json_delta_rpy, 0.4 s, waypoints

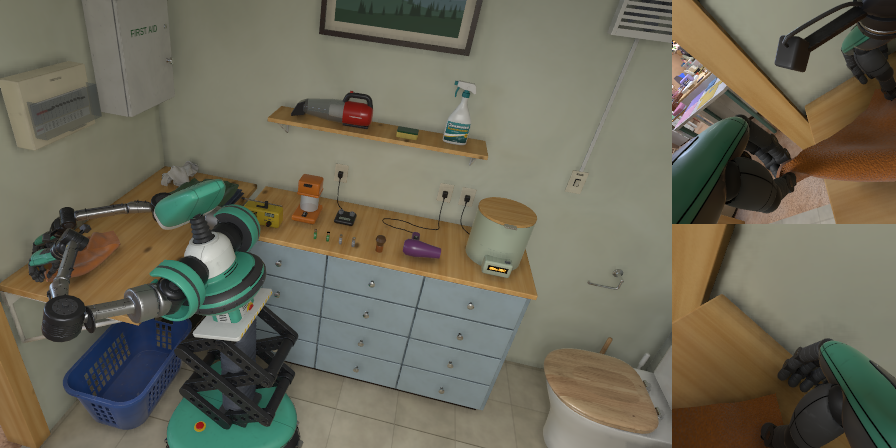R 719 90 889, 0 0 -100, 98 20 0, 50, tips 15 14 125, 21 79 125, 4 80 125, -13 80 121, -27 82 109. L 564 230 968, 17 4 -98, -96 -24 -18, 0, tips 16 -43 122, 20 -58 126, 4 -56 125, -13 -50 122, -27 -53 110. Base. Camera -640 1120 2011, 21 -83 -52, -95 -30 10

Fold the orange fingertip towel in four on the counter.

{"right": {"position": {"x": 0.8, "y": 0.5, "z": -15.6}, "rotation": {"roll": 0.0, "pitch": -0.1, "yaw": 0.0}, "thumb": {"thumb_x": 0.1, "thumb_y": 0.0, "thumb_z": 0.0}, "index": {"index_x": 0.0, "index_y": -0.8, "index_z": 0.0}, "middle": {"middle_x": -0.1, "middle_y": 0.6, "middle_z": -0.1}, "ring": {"ring_x": 0.0, "ring_y": -0.2, "ring_z": 0.0}}, "left": {"position": {"x": 0.2, "y": 0.0, "z": 0.3}, "thumb": {"thumb_x": 1.6, "thumb_y": -13.8, "thumb_z": -5.9}, "index": {"index_x": -0.2, "index_y": 12.4, "index_z": -4.5}, "middle": {"middle_x": 0.5, "middle_y": 5.0, "middle_z": -2.6}, "ring": {"ring_x": 0.0, "ring_y": -0.8, "ring_z": 0.0}}, "base": {"forward": 0.2, "left": 0.2, "turn_left": 0.0}}
